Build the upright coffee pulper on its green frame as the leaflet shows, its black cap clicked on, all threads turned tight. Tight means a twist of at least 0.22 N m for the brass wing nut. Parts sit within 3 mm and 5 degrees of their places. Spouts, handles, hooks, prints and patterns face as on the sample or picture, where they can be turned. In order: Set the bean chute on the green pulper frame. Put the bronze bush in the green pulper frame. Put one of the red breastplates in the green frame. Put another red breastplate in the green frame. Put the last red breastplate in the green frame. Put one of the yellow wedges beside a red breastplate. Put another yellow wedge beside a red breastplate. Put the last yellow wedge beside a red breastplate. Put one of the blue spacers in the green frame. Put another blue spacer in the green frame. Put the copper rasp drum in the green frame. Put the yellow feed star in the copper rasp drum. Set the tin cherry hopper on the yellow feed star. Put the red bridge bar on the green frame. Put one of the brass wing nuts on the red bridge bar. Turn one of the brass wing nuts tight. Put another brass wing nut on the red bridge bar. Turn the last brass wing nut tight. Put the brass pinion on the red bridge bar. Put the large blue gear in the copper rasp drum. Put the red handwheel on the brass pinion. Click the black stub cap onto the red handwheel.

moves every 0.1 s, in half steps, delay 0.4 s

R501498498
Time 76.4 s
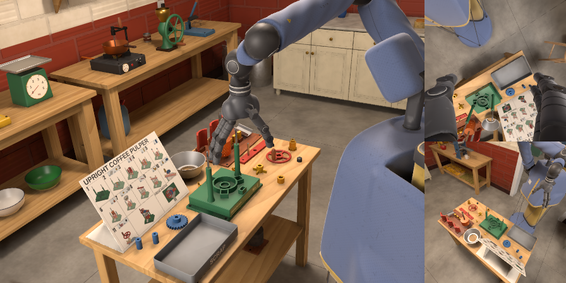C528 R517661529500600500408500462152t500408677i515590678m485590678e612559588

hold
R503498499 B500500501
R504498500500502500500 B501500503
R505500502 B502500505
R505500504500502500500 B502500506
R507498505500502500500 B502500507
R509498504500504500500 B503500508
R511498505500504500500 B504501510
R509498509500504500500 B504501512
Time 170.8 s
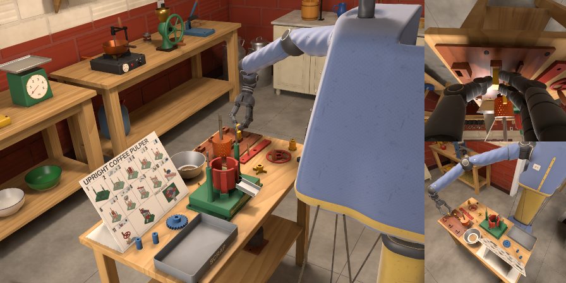C528 R521755759469579448583495445007t500485677i515514678m485514678e583630698

Rt500497500i500504500m500504500
Rt500492499i500508500m500508499
Rt500487500i500513500m500513500
Ri500511500
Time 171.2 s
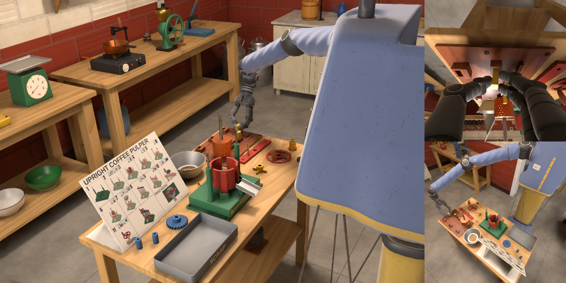C528 R521755759470580448583495445008t500484677i515515678m485515678e583630698

Rt500493500i500507500
hold
hold
hold
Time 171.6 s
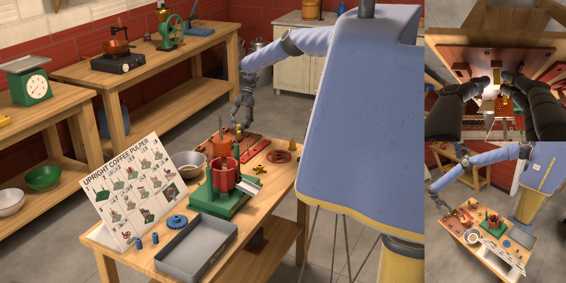C528 R521755759469579448583495445024t500476677i515523678m485522678e583630698

hold
hold
hold
hold
R502494496
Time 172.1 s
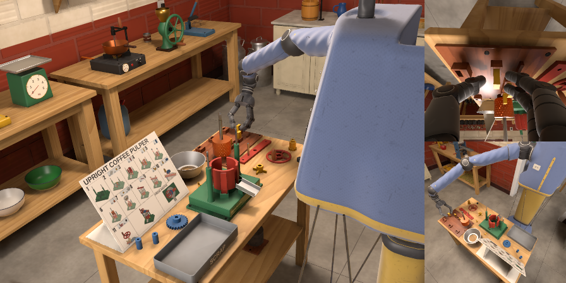C528 R521755758469579448583496445038t500469677i515530678m485530678e583630698

R502490496
R502488495503504497500
R503488493505512489500
R505488493508520482500
R506490492511528474500
R507490490513536471500
R505490489516542468500
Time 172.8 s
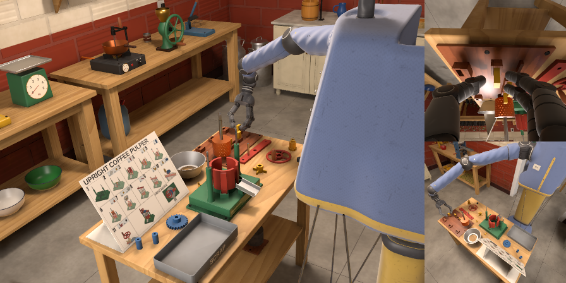C528 R521754759470581449582495443038t500469677i515530678m485530678e584629699

R504490491519546467500
R502490490520548469500
R501494492523548473500
R501496492524550476500e518490504
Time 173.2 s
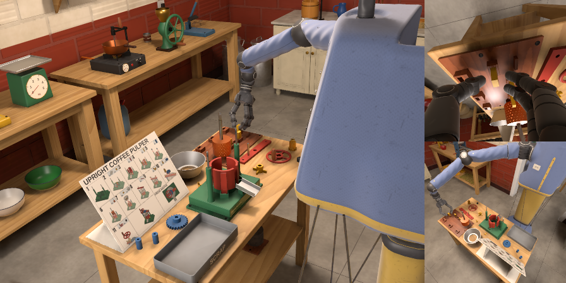C528 R521753758476589462565486426038t500469677i515530678m485530678e594622702

R500498491525550478500
R501500492526550481500
R501502492524546485500
R501502492523542488500
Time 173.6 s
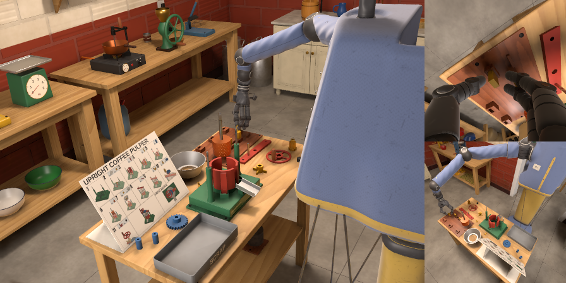C528 R522752758487598483533488406038t500469677i515530678m485530678e606618705

R501502492519536491500
R501502494516526494500
R502502495512518497500
R502500496508512497500
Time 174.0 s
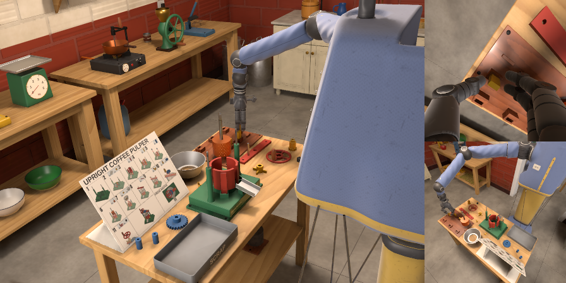C528 R522753757497600503498503400038t500469677i515530678m485530678e609616705

hold
hold
R502496496502500501500
R502496496
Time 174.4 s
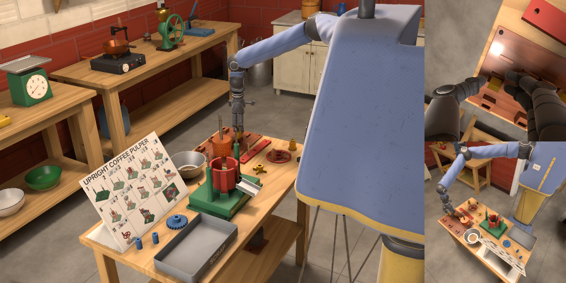C528 R523754757503599514480514403038t500469677i515530678m485530678e609617705

hold
hold
Rt500509500i500492500m500491500
R499498497t500513500i500488500m500487500
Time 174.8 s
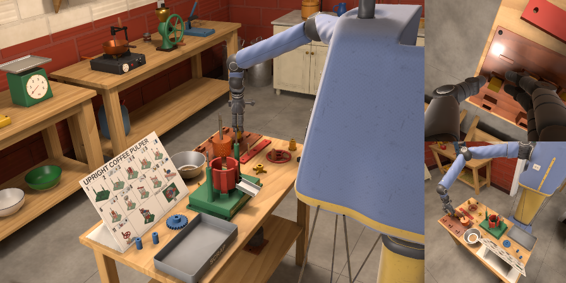C528 R523754757503599514479515403038t500469677i515529678m485530678e608617705

Rt500513500i500488500m500487500
R501496498503500499500t500502499i500499500m500498499
Rt500503498i500500499m500498498
Rt500506497i500499499m500496498
Rt500504499i500499499m500497499
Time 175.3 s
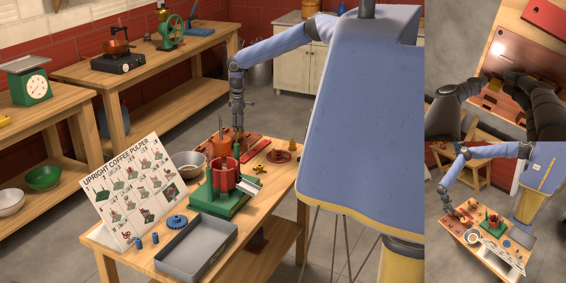C528 R523754757503599515479515403026t500475677i515524678m485524679e608618705

Rt500502500
Rm500496499
hold
hold
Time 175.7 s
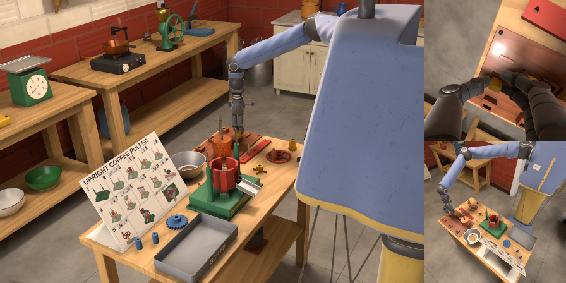C528 R523755757504599516479516404018t500480676i515520677m485521678e608618705

hold
hold
R501496498
hold
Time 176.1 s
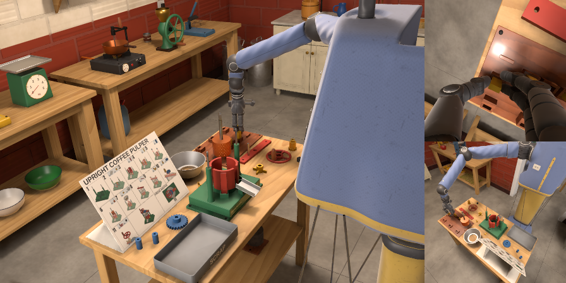C528 R523754757504599516479516404018t500480677i515519677m485521678e608618705

hold
R499492497
R501488498
R501478498
R501472498
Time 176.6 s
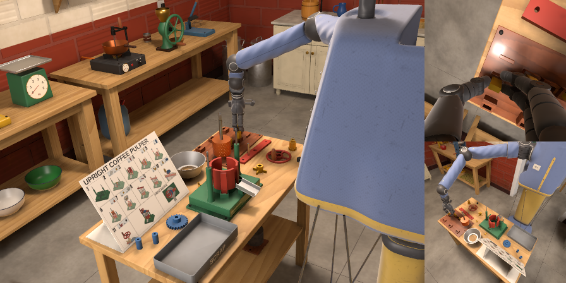C528 R523755757504599516479516404018t500479677i515519677m485521678e608618705

R501470498
R502474496t500503499i500499500
R501482498m500495499
Rt500504498i500498500
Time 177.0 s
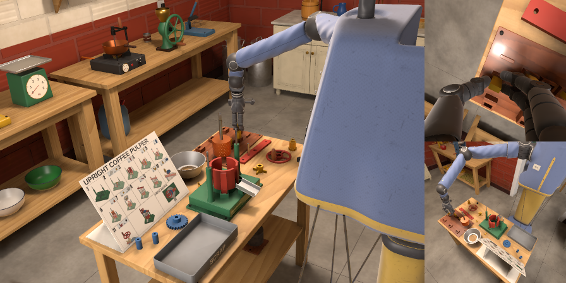C528 R523752757504599516479516404018t500479677i515519677m485521678e609617705

Rt500505498m500494498
R500496496i500498500
Rm500493498
hold
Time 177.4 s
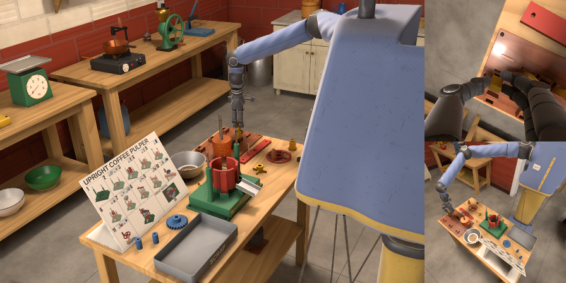C528 R523748757504599516479516404017t500480677i515519677m485521678e610615705

R502488496t500505499i500498500
R502474495m500492498
R505458483
R513444466e527474503
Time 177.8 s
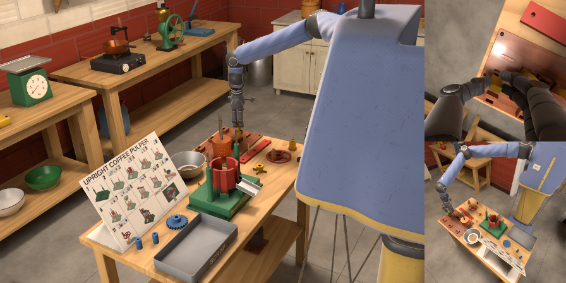C528 R522749757504599516479516404016t500481676i515517677m485521678e610615705

R519434443498496499500t500506498i500499500m500491497
R526434422498488499500
R531440411496484498500
R534446403496482498500
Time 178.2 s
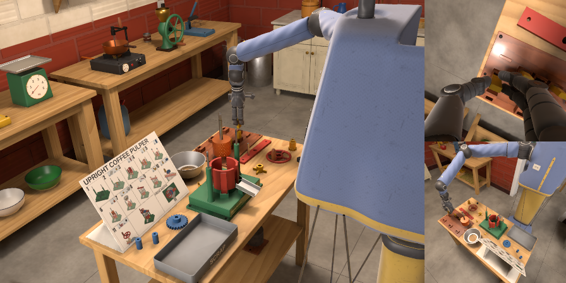C528 R523743755504599516479516404014t500481676i515515677m485521679e612613706

R534452399495480498500
R534456397495478498500
R532458398495478498500e543484497
R531460396495478498500
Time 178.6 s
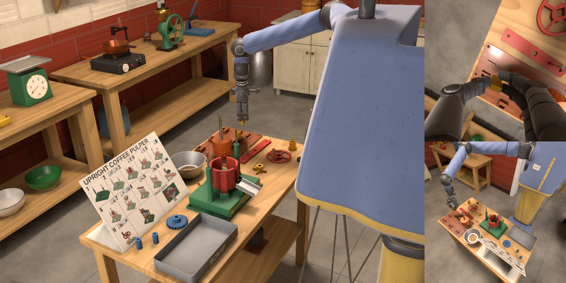C528 R528731739502599515487516402014t500481676i515514677m485521679e624607706

R526460391495476498500
R522460392495474498500
R515460393495474498500
R508460392496474498500
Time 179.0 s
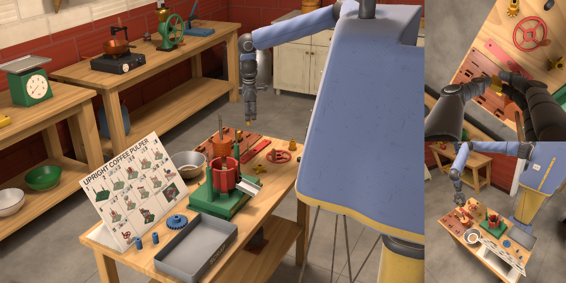C528 R535722718501599514503514401014t500481676i515514677m485521679e636604705

R502458392496474498500e495488502
R498458392495474498500e483486503
R491458391494476499500e475488502
R485458391496474500500e463490504
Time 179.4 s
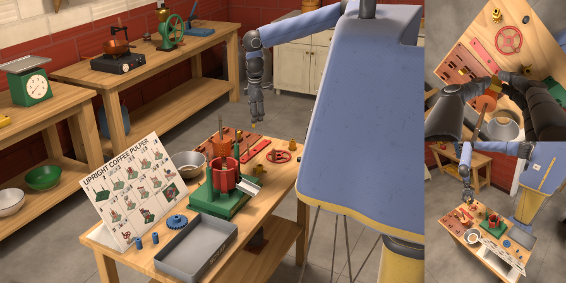C528 R539714696499599512521512403014t500481676i515514677m485521679e641602704

R478458392496474498500
R473460392496474498500
R469466392496476498500e424470504
R464470392496476500500e410442495
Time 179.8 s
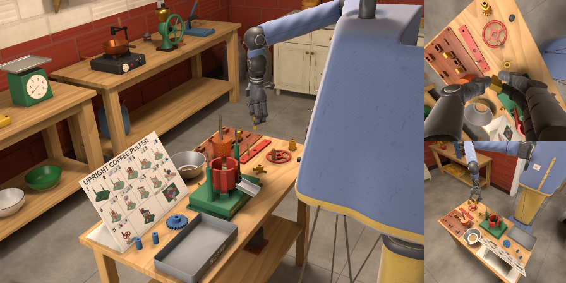C528 R538706674497600509538510408014t500481676i515514677m485521679e638599705

R461486395496476500500e399428490
R460510397497476501500e388426486
R463542416497478501500e393456481
R467574437497480501500e412508485
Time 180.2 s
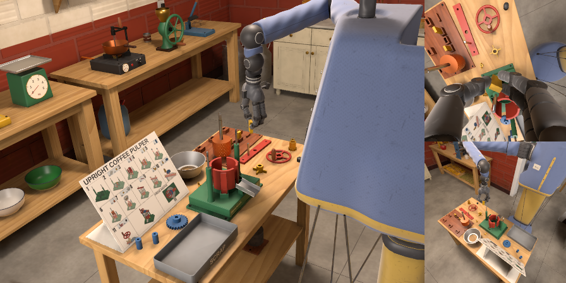C528 R532699653496600507554508416014t500481676i515514677m485521679e623595706

R474594465497482501500e444552493
R480602485497484501500e470570500
R487598499497488501500m500490496e491582505
R491584505
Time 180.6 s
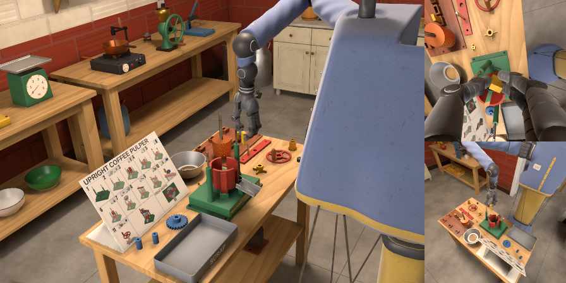C528 R523704634495600506567508426014t500481676i515514677m485521679e598581704

R495568507
R498552504
R497530501
R501514498
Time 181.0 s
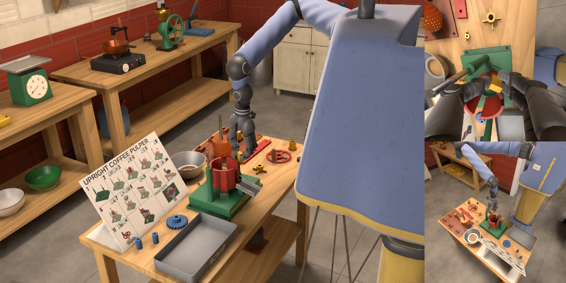C528 R519724631495600504574506433014t500481676i515514677m485520679e587593703

R501504498
hold
hold
hold
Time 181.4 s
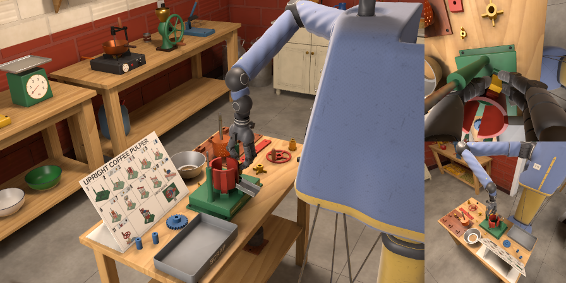C528 R518734632494600503574507433014t500481676i515514677m485520678e587601703

R501498498
R501500498
hold
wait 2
R501504494502498501500
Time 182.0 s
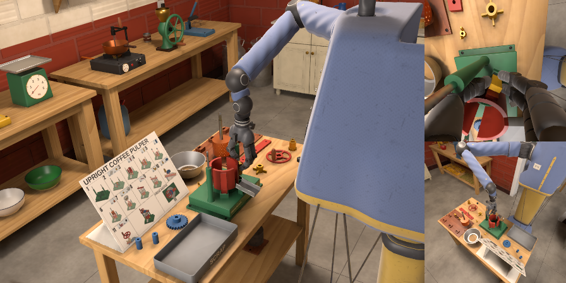C528 R518735632494600503574507433014t500481676i515514677m485520678e587602703

R501510494501496503500
R501514494
R502512496500498500500
R502510496
R501508498
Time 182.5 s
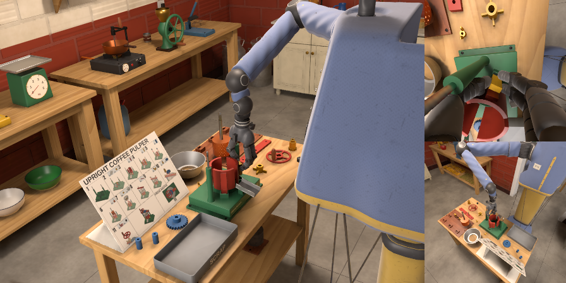C528 R518735632494600504574507434014t500481676i515514677m485520678e587602703

R502504496
R502500496
hold
hold
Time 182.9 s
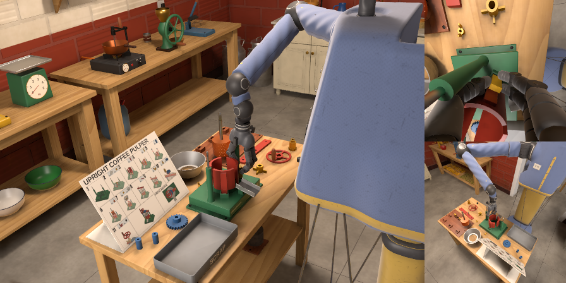C528 R518739632493600504576508435014t500481676i515514677m485520678e586605702

R499498497t500512495i500494497m500484494
R499500497t500513495i500493497m500485495
R501500498t500504499i500498500m500495499
Rt500498500i500505502m500501500
Rt500496501i500508503m500502500
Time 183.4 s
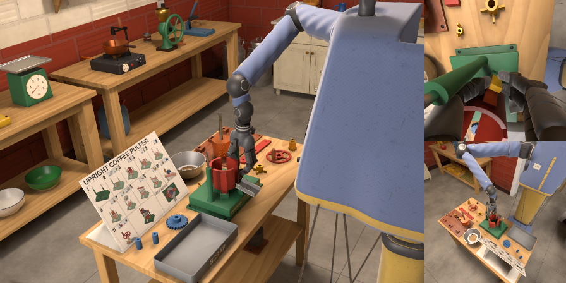C528 R518740632493600504576508435014t500481676i515514677m485520678e586605702

Rt500496500i500508501m500503499
Rt500495500i500507500m500504499
Rt500491500i500511501m500508500
Ri500510501m500505500
